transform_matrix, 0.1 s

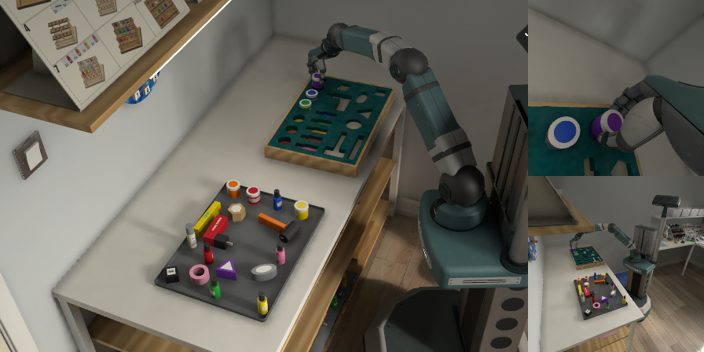R 409 -631 89, 0 2 -100, 46 -89 -2, 33, tips 15 21 124, 21 70 125, 4 70 125. Base. Camera 482 1290 1338, 5 -75 -66, -100 -2 -6
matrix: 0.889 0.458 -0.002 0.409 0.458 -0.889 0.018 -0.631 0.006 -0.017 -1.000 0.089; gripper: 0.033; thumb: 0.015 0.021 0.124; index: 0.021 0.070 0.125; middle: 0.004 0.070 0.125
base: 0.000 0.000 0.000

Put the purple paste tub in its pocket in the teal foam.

matrix: 0.878 0.477 -0.032 0.409 0.478 -0.877 0.042 -0.630 -0.008 -0.052 -0.999 0.084; gripper: 0.018; thumb: 0.016 0.031 0.122; index: 0.021 0.063 0.123; middle: 0.004 0.067 0.124
base: 0.000 0.000 0.001
